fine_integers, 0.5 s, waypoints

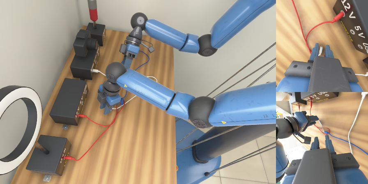R 530 -91 135, 17 69 -70, 26 -72 -64, 24. L 588 61 45, 18 17 -97, 67 -74 -1, 24. Base. Camera 482 405 731, -4 -56 -83, -99 -10 11
52993,-9150,13518,-23627,-2344,-3283,2374,58804,6105,4505,-28204,-10876,-3617,2373,0,0,0

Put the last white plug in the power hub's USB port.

52973,-9128,13548,-23626,-2344,-3285,2374,58900,6088,1677,-28214,-10881,-3676,2373,-11,3,0
